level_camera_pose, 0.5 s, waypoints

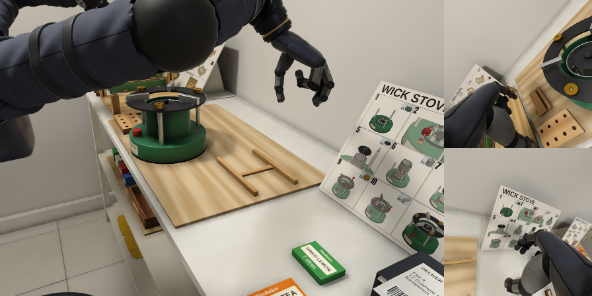R 162 217 695, 0 100 1, 99 0 -13, 56, tips 15 11 124, 24 82 125, 6 82 126, -10 40 66, -21 39 60. L -288 243 1127, -9 98 17, -89 0 -46, 58, tips 15 3 125, 15 -96 125, 6 -44 74, -10 -40 66, -21 -39 60. Base. Camera 479, 1 43 90, 100 -2 0
R540554424500600501599500487056t500500500i500500500m500500500r500500500l500500500 L428561532491598517411500454058t500500500i500500500m500500500r500500500l500500500 B500500500

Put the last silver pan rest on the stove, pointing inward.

R541554424 L423561545500600501411500454058r500500499
